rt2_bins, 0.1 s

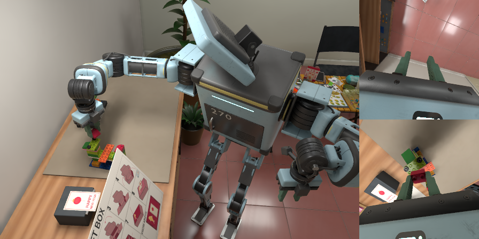R 464 -437 197, 0 0 -100, -100 2 0, 30. L 340 301 203, 0 0 -100, -56 83 0, 40. Base. Camera 920 246 963, -62 -39 -68, -54 84 1

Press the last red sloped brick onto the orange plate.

0 127 137 117 129 129 141 208 128 128 128 128 128 128 164 128 128 128
